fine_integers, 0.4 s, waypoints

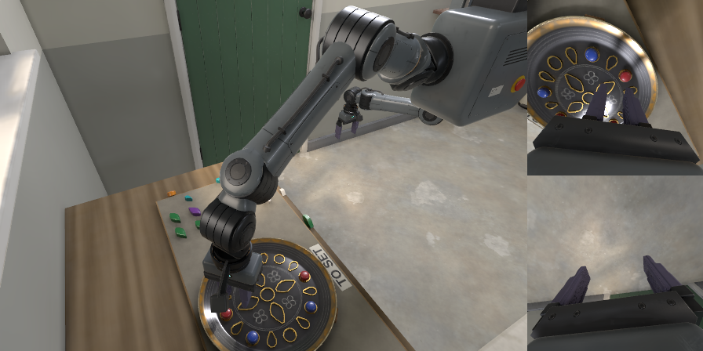R 528 -81 577, 0 0 -100, 0 100 0, 94. L -170 825 845, 0 0 -100, 72 70 0, 30. Base. Camera -474 922 1410, 68 -36 -64, -47 -88 -1
52838,-8096,57689,-3,31414,-19,9400,-16958,82528,84490,-12204,-28905,-40,3040,0,0,0

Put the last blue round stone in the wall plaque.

52849,-8113,57703,-3,31414,-5,9400,-2307,78925,84632,-12232,-28921,-3,3040,7,-8,3
